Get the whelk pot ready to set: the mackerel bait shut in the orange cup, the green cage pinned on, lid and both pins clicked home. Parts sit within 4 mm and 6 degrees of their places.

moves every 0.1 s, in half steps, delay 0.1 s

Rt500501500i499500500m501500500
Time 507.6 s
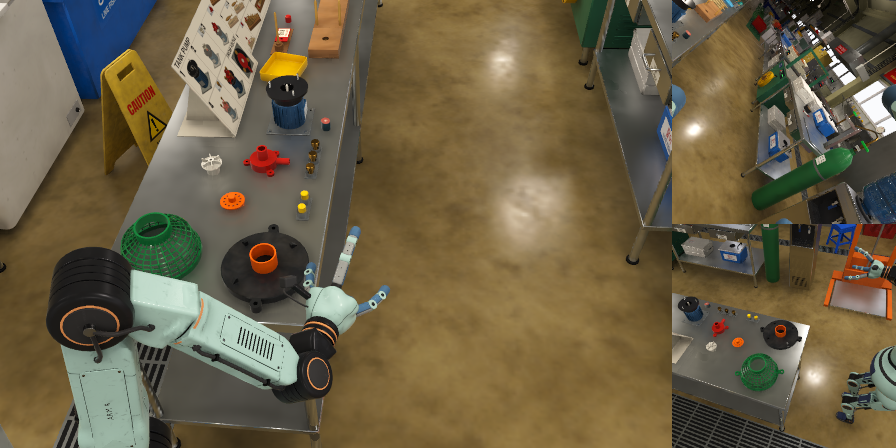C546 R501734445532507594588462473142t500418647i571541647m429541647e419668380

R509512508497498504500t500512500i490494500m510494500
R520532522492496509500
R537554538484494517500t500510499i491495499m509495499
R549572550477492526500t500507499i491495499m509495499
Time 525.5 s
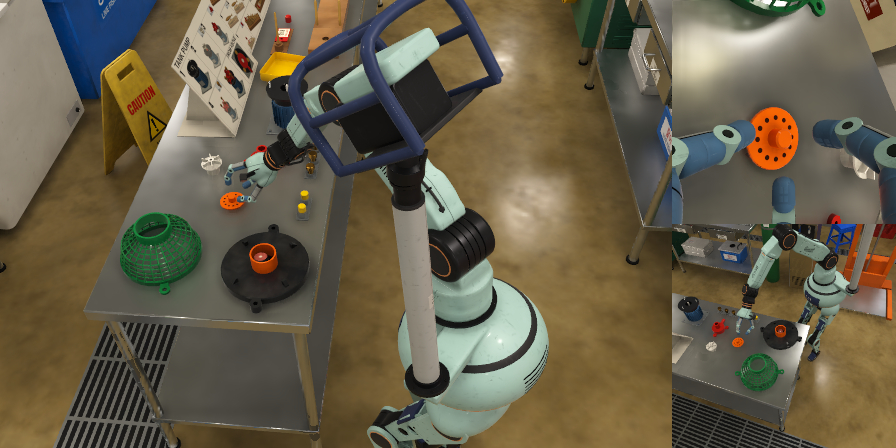C546 R423818592431571512481466592047t500469646i527516647m472516646e502708538

hold
hold
hold
R500500500
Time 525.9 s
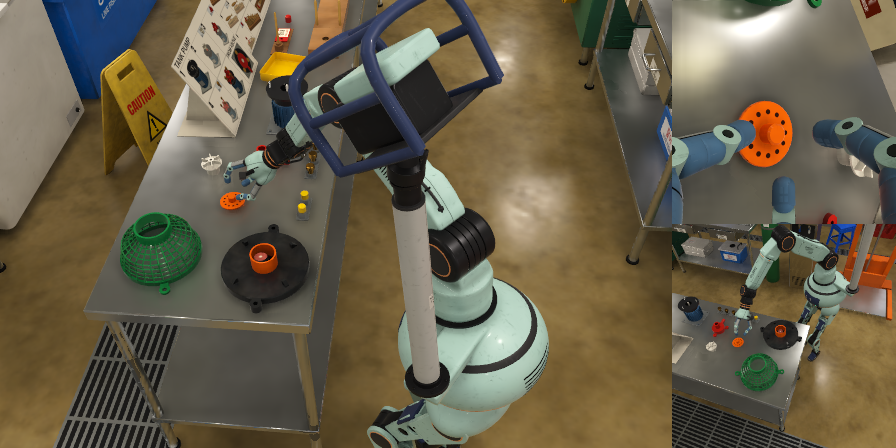C546 R423819594430571513481465592047t500469646i527516647m472516646e502710539

R504496489500496498500t500504500i496497500m504498500
R510490467500488492500
R515484446497476485500t500504500i495497500m504498500
R519480432496466479500t500504500i495497500m504498500
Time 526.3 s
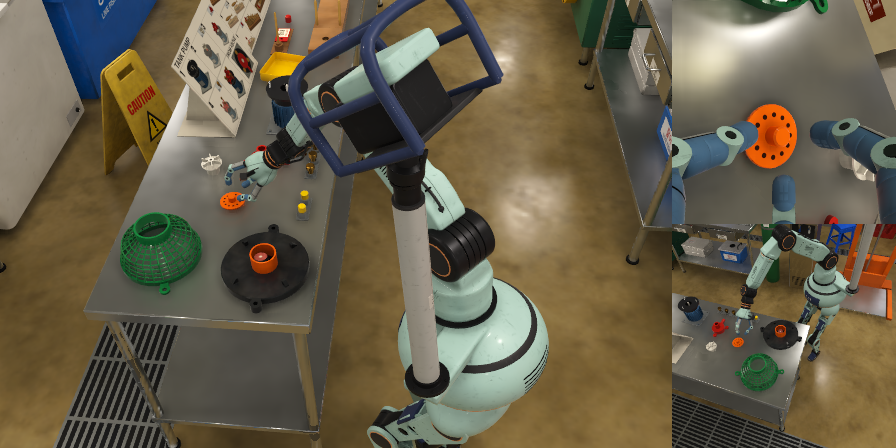C546 R424818591432573510476465591041t500471646i525514647m475514647e502708538

R522482427497462473500t500504500i495498500m504498500
R520482429500462469500t500504500i495497500m504498500
R517486432500462467500t500504500i495497500m504498500
R519490434503462466500t500504500i495497500m504497500
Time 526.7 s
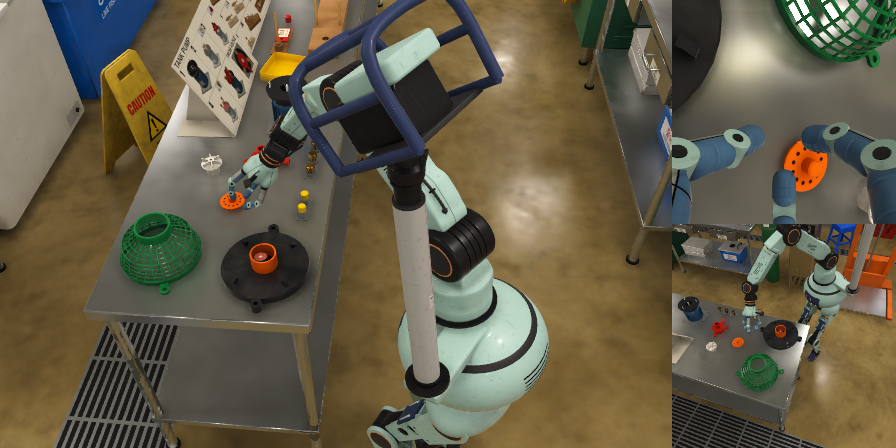C546 R428814575446584493448473581031t500476646i519511647m479512647e503701532

R519494434507464465500t500504500i495497500m504497500
R517496432511466465500t500504500i495497500m504497500
R518498428515468464500t500504500i495497500m504498500
R519500424517468465500t500504500i495497499m505498500
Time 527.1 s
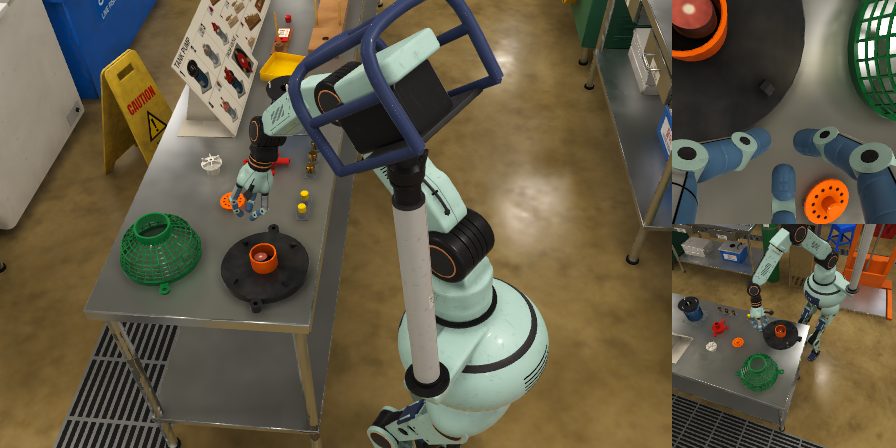C546 R433813560471595486424486563019t500481646i514508647m484509647e501697524

R520498420520470469500t500504500i495497499m505498500
R524500409522474472500t500504500i495497500m505497500
R522498417516482481500t500504500i496498500m505497500
R519500436508490489500t500504500i496498500m505497500
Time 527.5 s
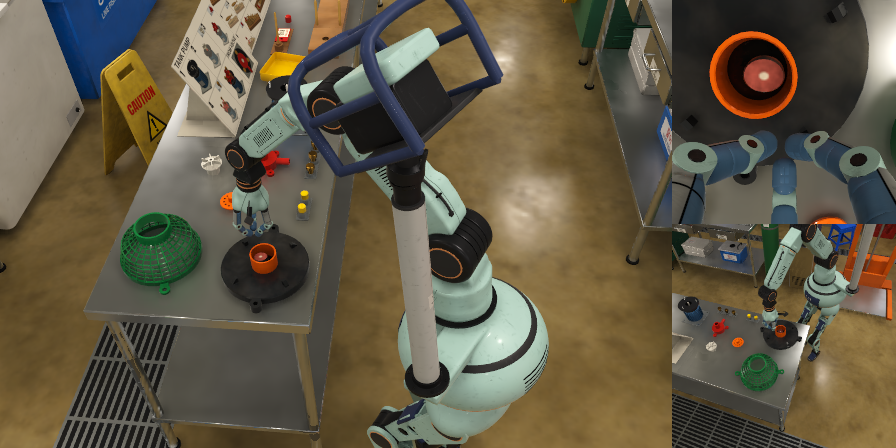C546 R438813543495600497410497544008t500486646i508504647m489507647e498693512

R514500462t500504500i497498500m505497500
R505500485t500504501m505497500
R501500496t500505500
Rt500506500
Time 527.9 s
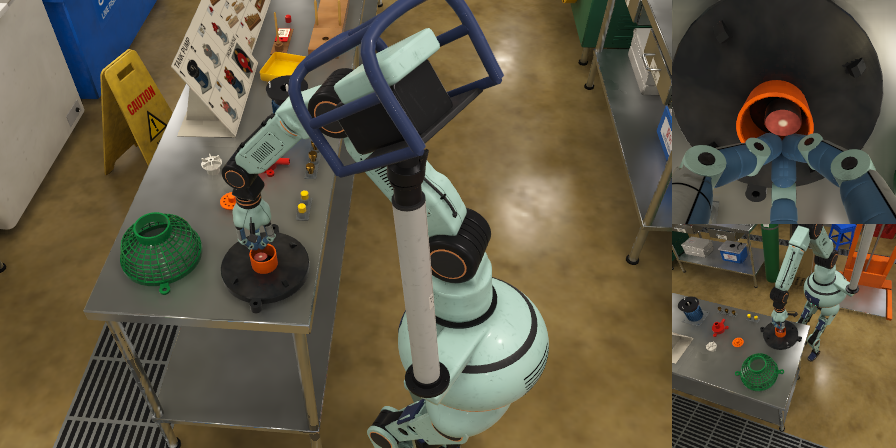C546 R441813534500600501408500540001t500490647i506503648m493504648e499690507

Rt500505497i493496496m508496495
R500508500t500507496i489494494m511493494
R500524500t500509495i487492492m513492492
R500532500t500513493i483491489m517490489
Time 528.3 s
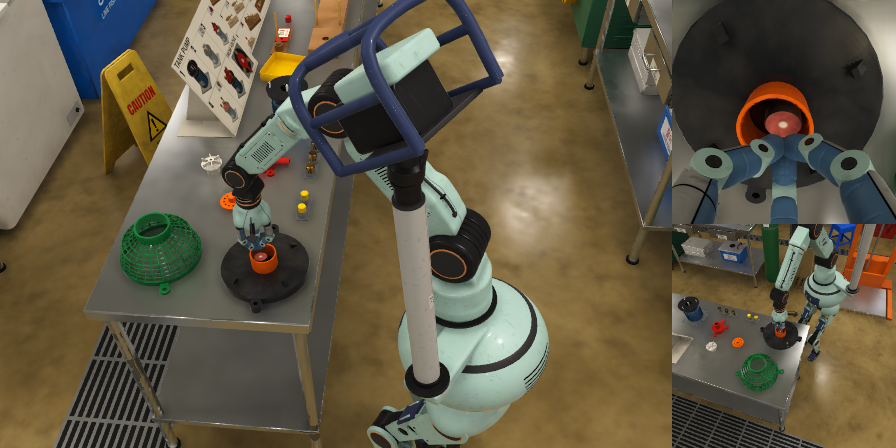C546 R441814533500600500408500540000t500492647i506503648m494504648e498690507

R500528500
R500522500
R500516500
R500510500
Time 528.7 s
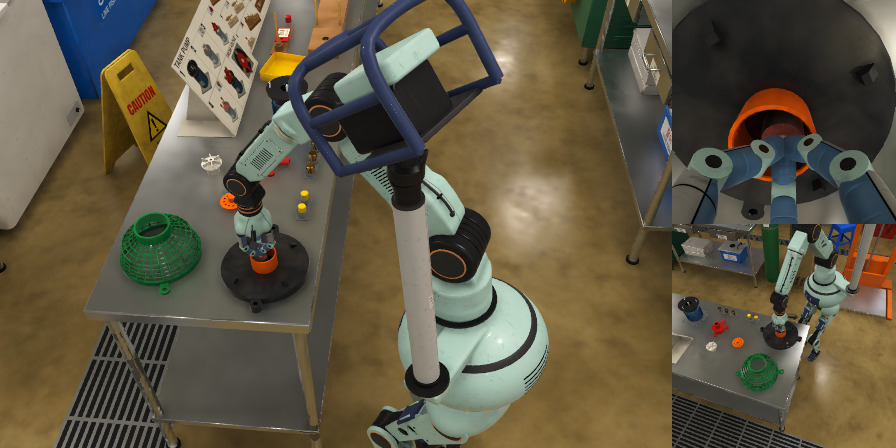C546 R441820533500600500408500540000t500493647i505503648m494503648e495693509

hold
hold
hold
R500502500
R500504500
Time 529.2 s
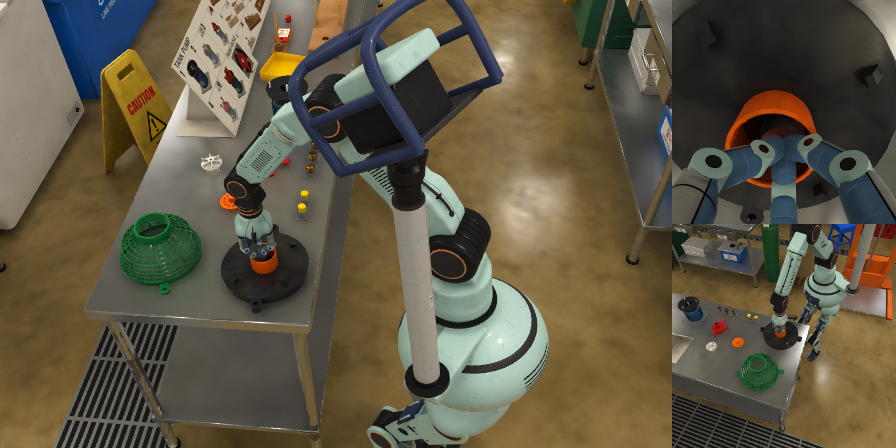C546 R441821534500600500408500540000t500493647i505503648m494503648e495694509

R500506500
R500506500
R500506500
hold
R502504500
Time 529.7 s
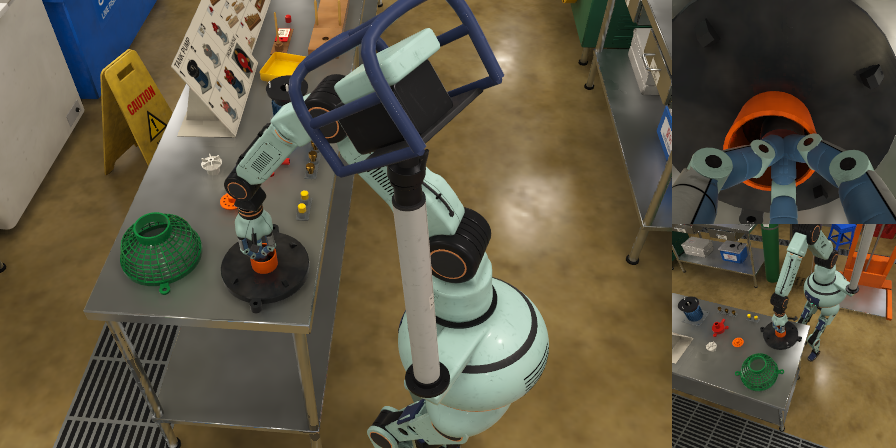C546 R441822534500600500408500540000t500493647i505503648m494503648e494694509

R504504499
R508506500
R510506500
R510504500
R510506500
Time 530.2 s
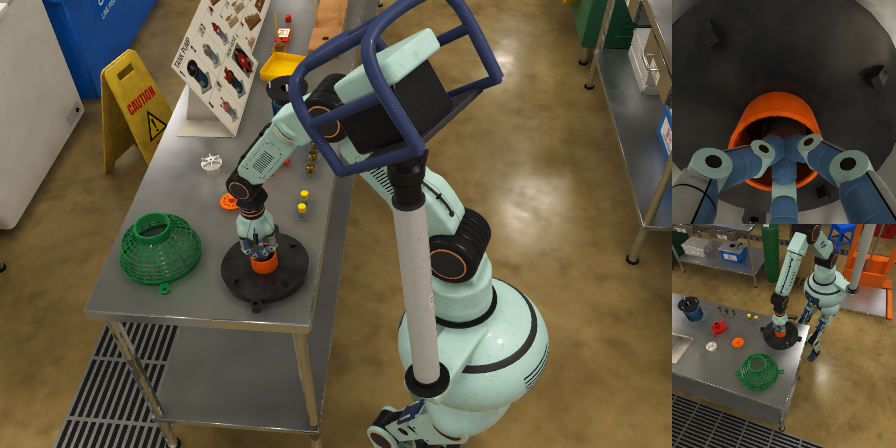C546 R442822534500600500408500540000t500493647i505503648m495503648e495694509

R510506500
R510506500
R508506500
Ri484491489
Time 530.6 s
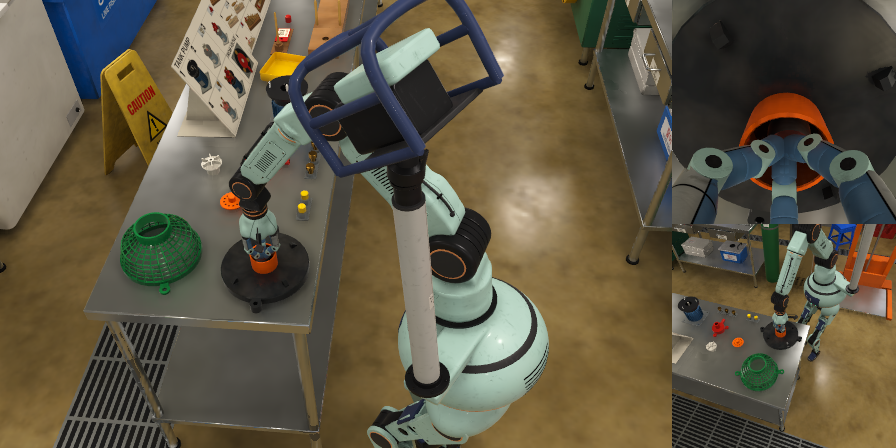C546 R443822534500600500408500539000t500493647i505503648m495503648e496693509

hold
hold
R502498500
R502488500
R502470500
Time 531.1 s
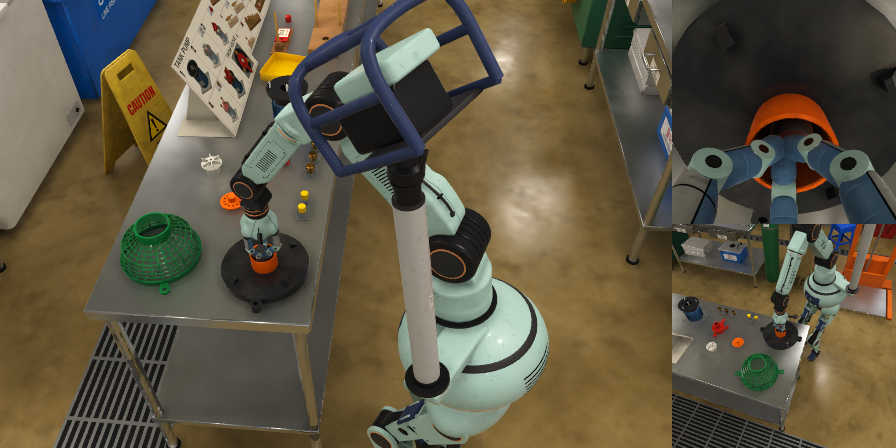C546 R444822533500600500408500539000t500493647i506503647m494503648e496693509

R500458500
R500460500
R500468502
R500482500
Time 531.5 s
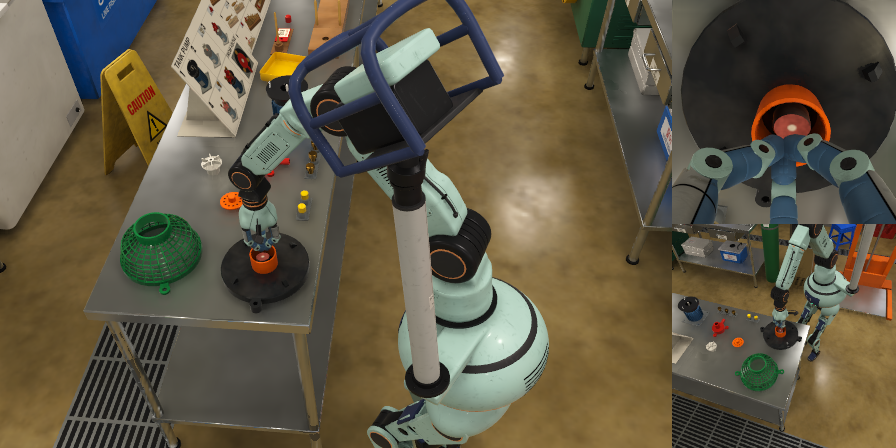C546 R444813533500600500408500540000t500493647i506503647m494503648e500689507

hold
R500500500
hold
R499500504500502502500m516491489
R491500527497506507500t500504496i492496493m508495493
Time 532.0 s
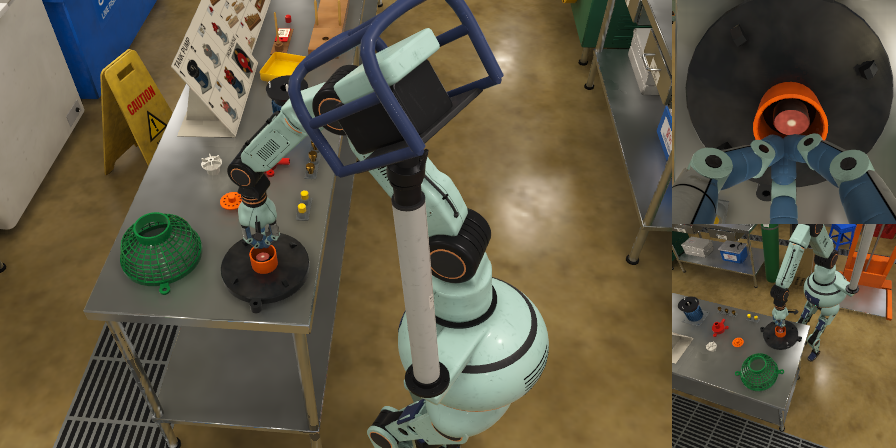C546 R444812534500600500408500540000t500493647i506503647m494503648e501688507

R484500552495512515500t500491499i506504498m494504498
R477502575491520525500t500482500i516510499m484509499
R472500590487528534500t500483501i516510501m484510501
R472502592488530538500m487507501
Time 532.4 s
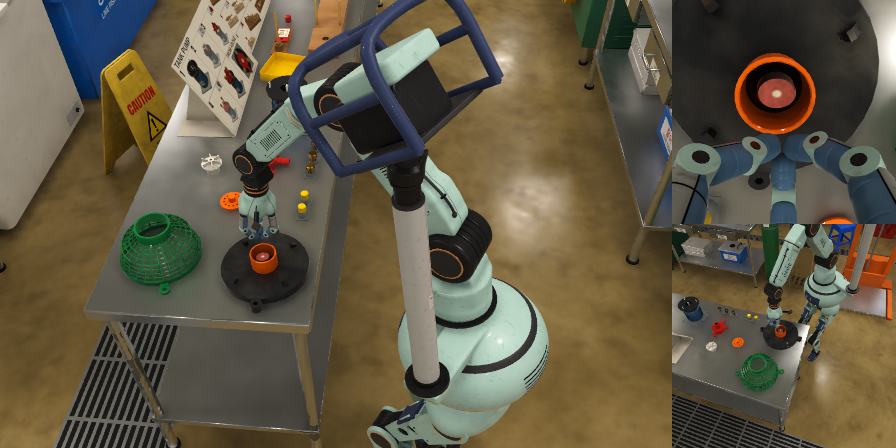C546 R441812544489599497413492548010t500485646i510506645m490506646e502690512

R472502590488532540500t500496500
R473502586488532540500
R473504586488532540500
R473512588488532540500
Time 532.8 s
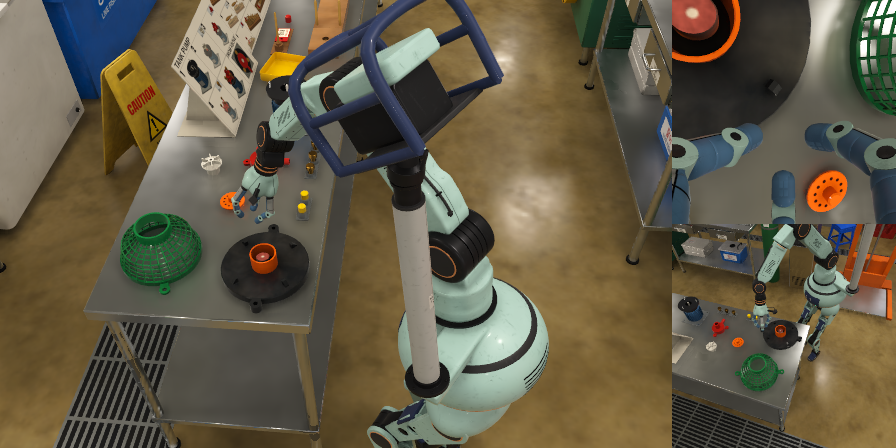C546 R434812563461592493431475568036t500474647i522513647m477513647e504694523

R472518590488532540500
R469524596489528537500
R469528598492524533500
R474526581496516522500
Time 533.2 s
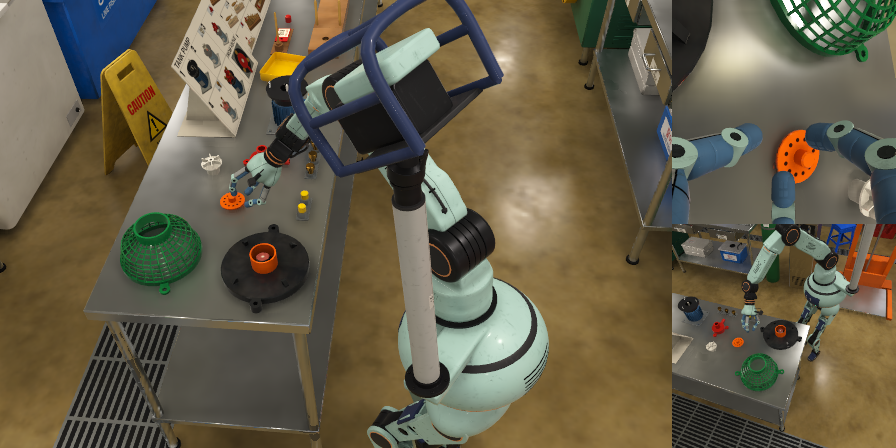C546 R427815583436577497456467583036t500474647i522513647m477513647e504704536

R481518553
R489510526
hold
hold
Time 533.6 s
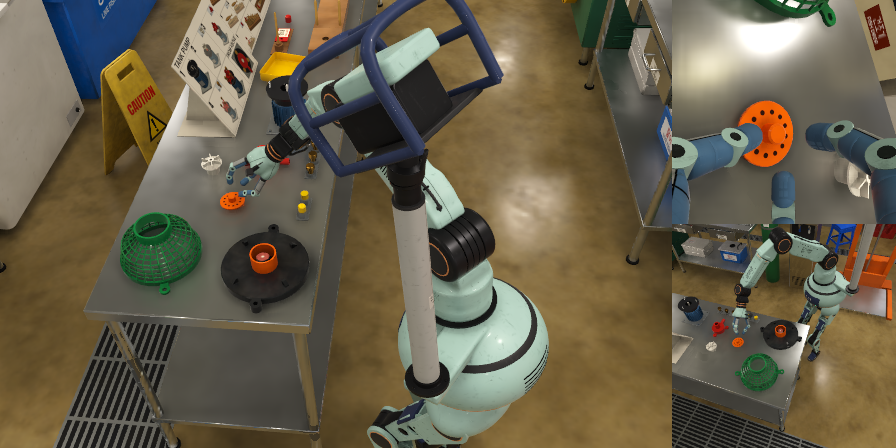C546 R423819595429571500465465587037t500474647i522513647m477513647e503714543

hold
R485512503
R470526508
R464538509
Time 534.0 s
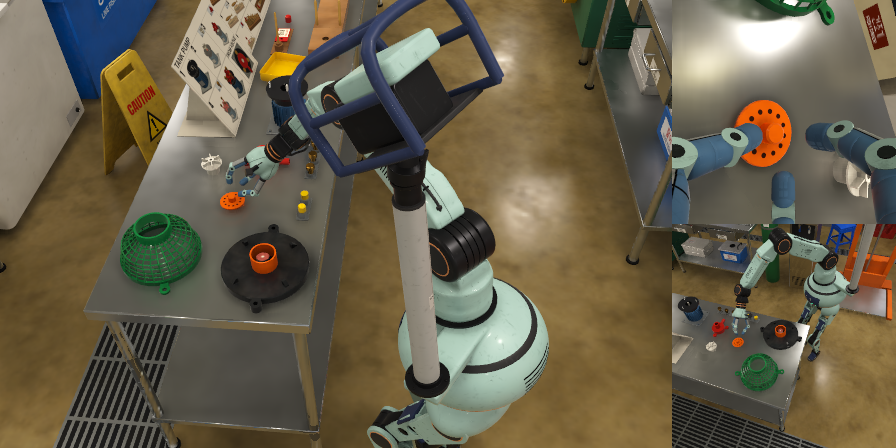C546 R422820596429570501465464587037t500474647i522513647m477513647e502715544

R464540507
R475534505
R485524503
R494512501
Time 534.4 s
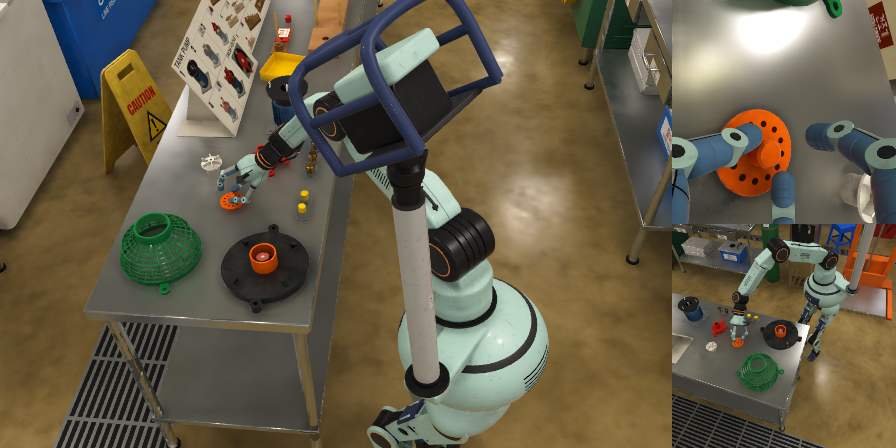C546 R415828598429571500465465587037t500474647i522513647m477513647e498725546

hold
hold
Rt500506500i494496500m506497500
Rt500512500i489493500m511494500
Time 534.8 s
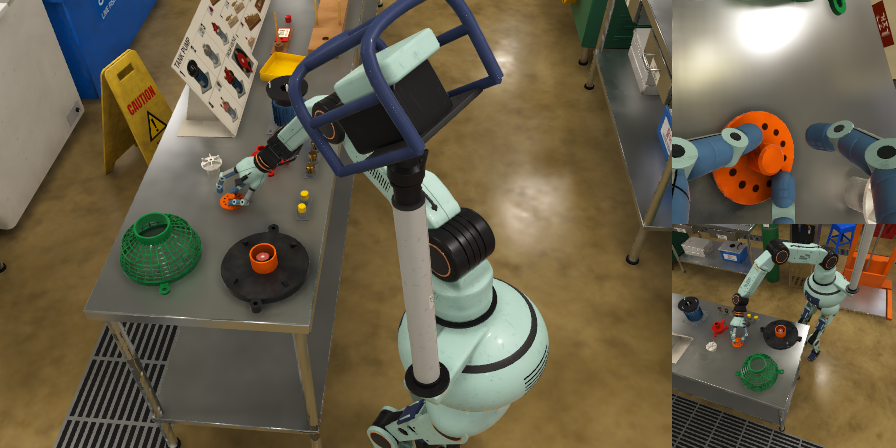C546 R414830598429571501465464587036t500474647i522513647m477513647e497726546

Rt500512500m511494500
Rt500503499i495497498m505498498
Rt500508494i489494492m513491491
Rt500515490i482490486m521485484
